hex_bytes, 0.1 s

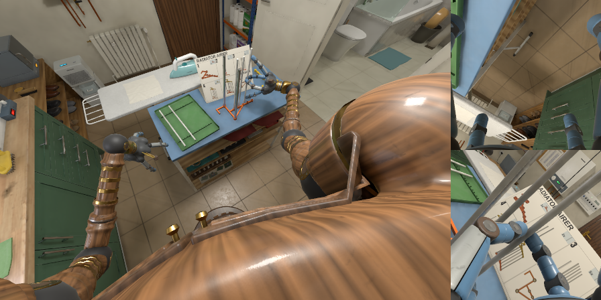R 142 628 849, -95 1 31, 31 0 95, 2, tips 0 -11 177, 140 0 162, 0 11 177, -140 0 162. L -443 755 397, -10 92 37, 36 38 -85, 195, tips 0 110 179, 110 0 179, 0 -110 179, -110 0 179. Base. Camera 855, 0 88 48, 100 0 0

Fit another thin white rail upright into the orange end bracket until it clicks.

7FF800808800800800FFF8008008008008008008008008008008008008007FD804800800800000800800800800800800800800800800800800800800800
